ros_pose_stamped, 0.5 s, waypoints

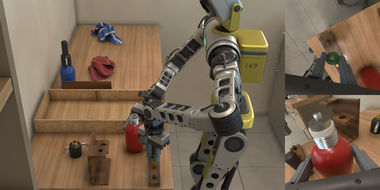R 384 175 94, 40 84 -36, 90 -43 0, 79. L 296 353 114, 0 0 -100, 82 -58 0, 28. Base. Camera 241 1470 1070, 7 -85 -52, -100 -9 0
right_pose: {position: {x: 0.3838, y: 0.1749, z: 0.0941}, orientation: {x: -0.698, y: -0.441, z: -0.477, w: 0.302}}
right_gripper: {position: 0.0794}
left_pose: {position: {x: 0.2956, y: 0.3533, z: 0.1135}, orientation: {x: 0.888, y: 0.459, z: 0.002, w: 0.001}}
left_gripper: {position: 0.0279}
base: {forward: 0.0000, left: 0.0000, turn_left: 0.000}

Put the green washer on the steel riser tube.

right_pose: {position: {x: 0.3835, y: 0.1748, z: 0.0947}, orientation: {x: -0.698, y: -0.440, z: -0.477, w: 0.301}}
right_gripper: {position: 0.0700}
left_pose: {position: {x: 0.3331, y: 0.2770, z: 0.2095}, orientation: {x: 0.889, y: 0.458, z: 0.000, w: 0.001}}
left_gripper: {position: 0.0249}
base: {forward: -0.0002, left: 0.0000, turn_left: 0.000}
